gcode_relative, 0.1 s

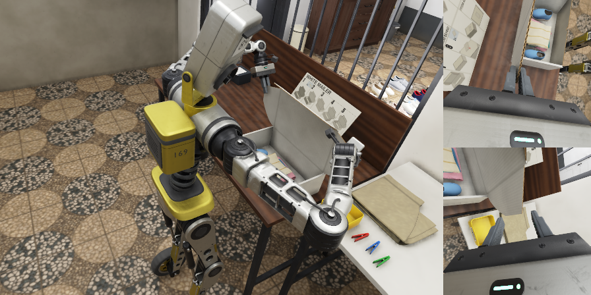R 488 -283 1123, 74 34 -58, 62 -2 78, 57. L 556 276 1065, 0 -57 -82, -100 1 -1, 8. Base. Camera -370 -746 1824, 43 63 -64, 86 -50 8

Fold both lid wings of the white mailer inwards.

T1 G91 G1 X2.1 Y-2.7 Z2.4 A1.1 B2.6 C0.8 S57.0
T2 G91 G1 X0.0 Y0.0 Z0.0 A0.0 B0.0 C0.0 S8.9
